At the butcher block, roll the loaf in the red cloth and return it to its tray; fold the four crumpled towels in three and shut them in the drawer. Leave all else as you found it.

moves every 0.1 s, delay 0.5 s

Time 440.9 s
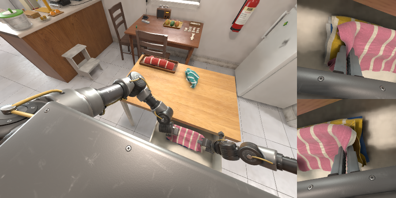C558 R591691280480592533590531468005e647585232 L546691297537592511587469461004e481596332

R501500499 L498501501501500501500
R501500499500501499500
hold
hold
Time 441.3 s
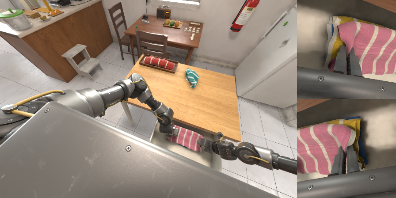C558 R591694280482593533590529468005e646587233 L546694298536593511587471461004e482597331

hold
R503499499499500499510 L497499501500500502510
R505499498499500498512 L495499501501499502513
R506499498499501497500 L495500502501499503500
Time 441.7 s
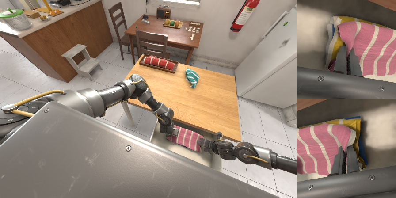C558 R591694280483593533590528468005e646587234 L546695298535593512588472461004e483598330

R504500498499501497510 L496500501501499503509
R502500498499500497500 L497499501501500503500
R502500499499500497508 L497499501501500502509
R502499499 L498499501501500502500
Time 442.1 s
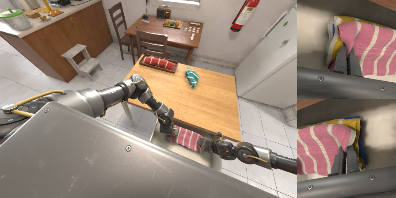C558 R591694280484593532591527468009e646587234 L546695298534593512588473461009e483598330

R501499500499500498500 L499500500501500502500
R501500499 L500500500
hold
hold
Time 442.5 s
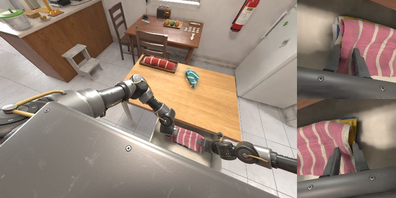C558 R593694279488594531591523467033e646587234 L544695298530594514589477461032e484598330

hold
R504500498499501498500 L495500502501500502500
R508500497499501497500 L491500503502499504497
R510500496498501496500 L489500504502499504500
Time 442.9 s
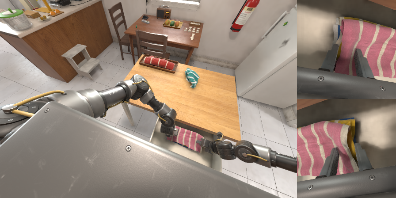C558 R593694278490595530592521466034e646587235 L544695298528595515590479461034e485597329

R511500496498500496497 L490500504501499504500
R510499496498500495500 L490500504501500505500
R509500496498501495500e500497505 L491500504502500505500
R507500497498501495500e499498507 L492500503502499505500
R507500498498501496500e499498506 L493500503502499504500
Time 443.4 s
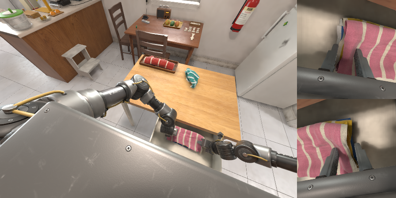C558 R595694278492595529592518465034e646586235 L542695299526595516591482461034e485597329

R505499498498500496500e499499505 L494500502502499504500
R504499498499500496500e498500506 L496499501502500504500
R501497499499500497500 L497497500
R501495498 L499494499
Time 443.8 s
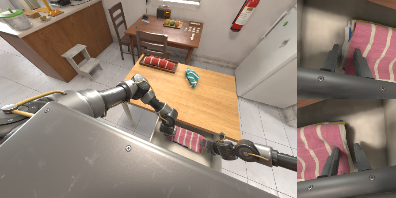C558 R599694276498596527593512464031e646585236 L538695301520596518592488461031e486597329

R500491498 L498491498
R499487496 L498487497
R498482496 L498483496
R498480495 L498480496e507488503
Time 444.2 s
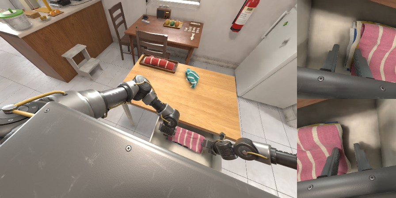C558 R601694275503597525593506464031e646585238 L536694301515597521592494462031e488597328

R498478495 L498477495
R498478494 L498477495
R499484497 L498485496
R499493499
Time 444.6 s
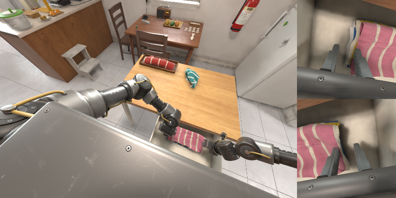C558 R601690274504597524593505464031e646583238 L535690301514597521592494462031e489596328

hold
L500500500
hold
R500492500 L500493500
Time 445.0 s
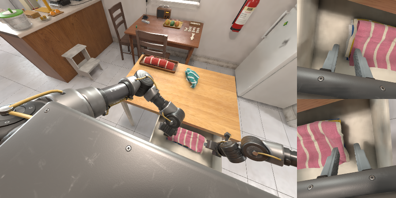C558 R600681272504597524593505464031e649578236 L534681299514597521592494462031e491590330

R499477500499499499500 L500480500499502500500e507479506
R498465501498498498500 L498469500499503500500e511465510
R496461501498498498500 L497465501499503499500e512456512
R496463501498498498500 L495466502498503499500e508459510
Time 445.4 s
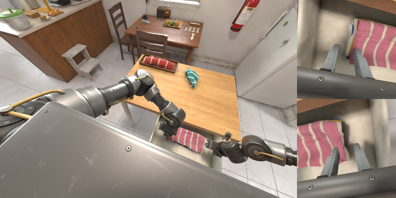C558 R600681272504597524593505464031e649578236 L534681299514597521592495462031e491590330

R496465501497498498500 L495467503498503500500e502464512
R496471502497497497500 L494470502498504500500e499469510
R495477502497497497500 L493472503499504500500e500467509
R494484503498496498500 L493475503499506499500e498466509
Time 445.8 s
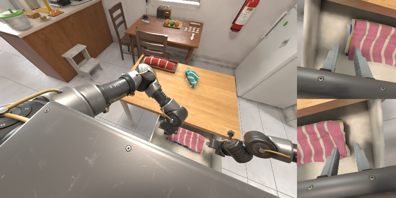C558 R599671273505597523594503465031e650571240 L534672299515597519591494459031e495580333

R494490504498493499500 L493477504500510498500
R494494505498490499500 L493478504502514496500
R494495508498489499500 L492478506503516495500
R492495511498489499500 L490478508502516495500
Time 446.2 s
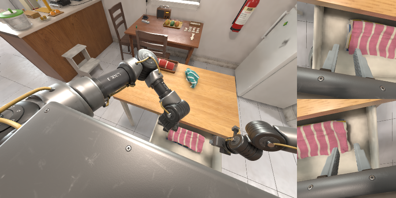C558 R598660273507598521595500468031e649564247 L532661299517597517589492456031e495569336

R492495513498489499500 L489478510502515496500
R492495515498489499500 L487479511502515496500
R492495517498488500500 L487479511502516496500
R493496519499488500500 L485480512502516496500
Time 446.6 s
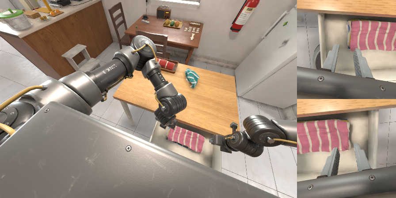C558 R596656275507598519597498478031e646560254 L529653301522596515582490444031e493559340

R492496521499489500500 L484480513502516496500
R492497522498489499500e491491518 L483481515502515495500
R491496525498489499500 L482481516502515495500
R491497527498489499500 L480482518502516496500
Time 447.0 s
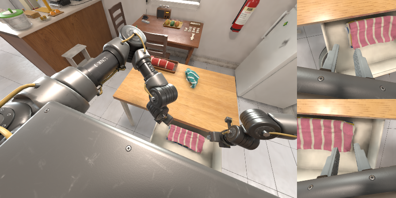C558 R593654280505598517600496492031e644558258 L525644304531594512568487428031e483553346

R490497529499489500500 L479483518502516496500
R491497530499489500497 L479483519502516496503
R491497532499489499500 L477484520503516495500
R491497534498489499500 L476485521503516495500e432496493
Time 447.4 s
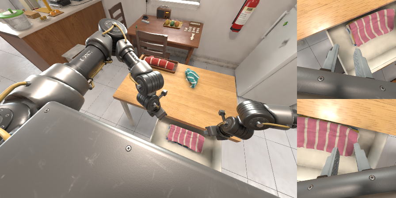C558 R590653288503599516600496508031e641556264 L519637310538592508551486415031e465550353

R490498536498489499500 L474486523502516495500
R490498537499489499500 L474486524502515496500
R490498539499489499500 L473487525502516496500
R490498541499489500500 L472488524502516496500
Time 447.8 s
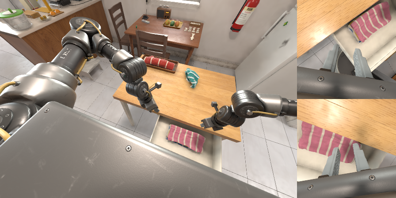C558 R587652299501599514597495522028e637554270 L511630317544590502531486406031e440549356

R490499542498489500500 L471490526502516496500
R489499543499489499500 L470491527502515496500
R489499545499489499500e468496524 L469492528503516495500
R488499546499489499500e464496525 L467493529503516495500
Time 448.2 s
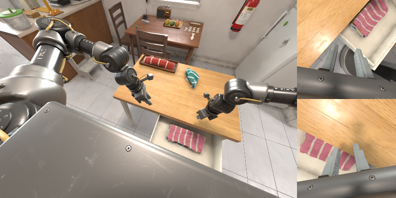C558 R583650313501599512593495537028e630552278 L502624326549587495510488401034e415547352

R489500547499489499500 L466495529502516496500
R490499539499491500500 L473496524502513497500
R495500521500495500500 L485499513
hold
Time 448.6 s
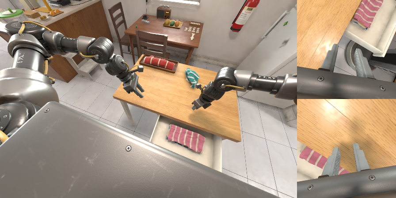C558 R579650329500600510586495550028e621551287 L490620336552584486489491401034e396547344

R502500499
hold
R500500500500500500500
hold
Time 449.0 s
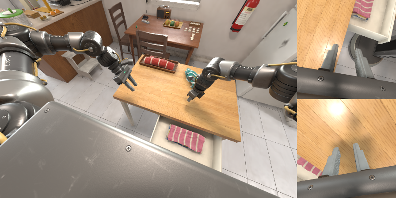C558 R575650346499600507579496561028e607551295 L479619346554582479470495405034e386546337

L499501502
hold
hold
hold
